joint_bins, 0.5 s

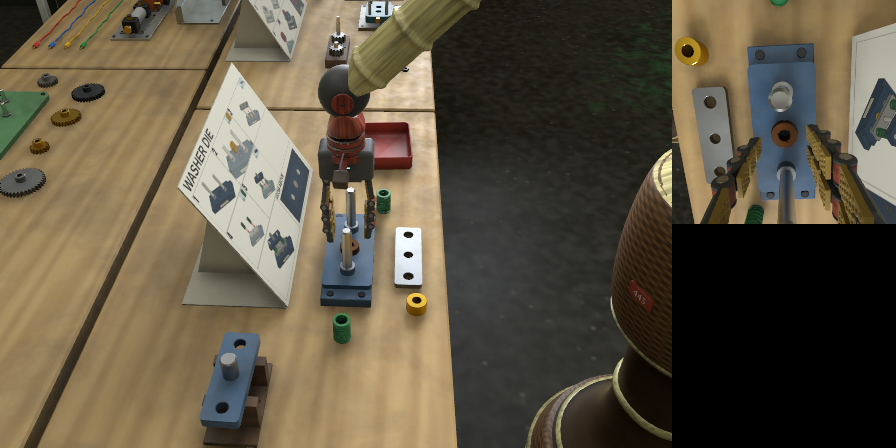R joints 22 43 12 81 0 45 91, 662 -260 84, -1 0 -100, 92 -39 -1, 54. Torso joints 255. Camera 955 633 874, -22 -74 -64, -95 31 -3

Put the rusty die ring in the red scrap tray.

128 134 132 126 129 119 127 46 128
